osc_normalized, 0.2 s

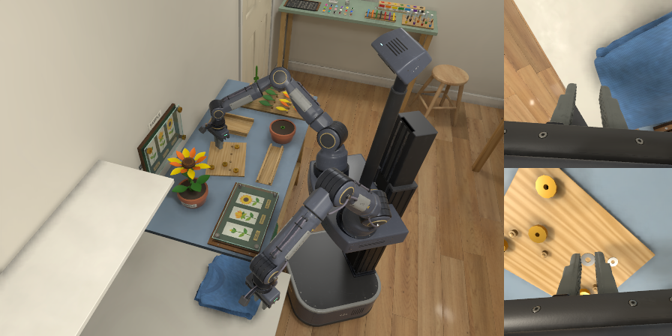R 530 -445 77, 0 0 -100, 50 -86 0, 16. L 522 398 131, 1 0 -100, 50 -86 0, 28. Base. Camera 697 913 1335, -17 -67 -72, -98 22 2

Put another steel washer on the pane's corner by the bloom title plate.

[-0.149, 0.238, 0.006, 0.000, 0.000, 0.000, 0.81, 0.000, 0.000, 0.000, 0.000, 0.000, 0.000, 0.49, 0.000, 0.000, 0.000]
